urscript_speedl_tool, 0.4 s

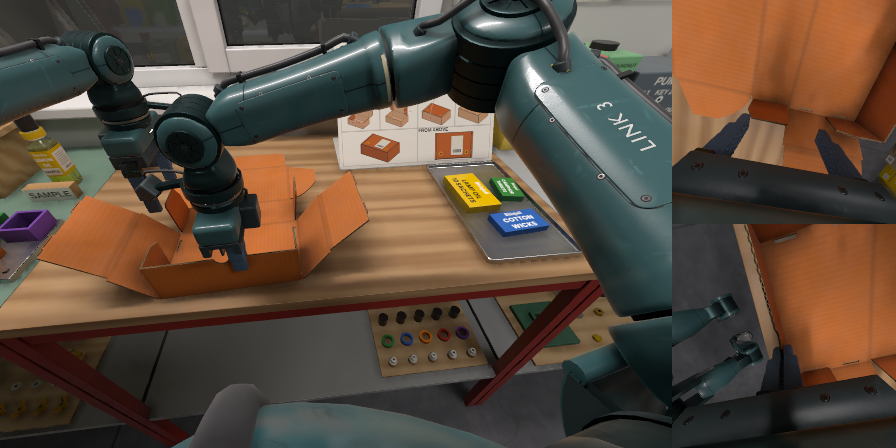R -148 339 288, 0 100 1, -16 -1 99, 2. L -316 303 426, 0 100 -1, 17 -1 -99, 91. Base. Camera 1210, 0 68 74, 100 0 0

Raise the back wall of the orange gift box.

speedl(in_tool([0.000, 0.000, 0.000, 0.00, 0.00, 0.00]), a=5) # right
rq_move(254) # right
speedl(in_tool([0.000, -0.065, 0.032, 0.01, 0.01, -0.02]), a=5) # left
rq_move(44) # left
set_base([0.000, 0.000, 0.000])
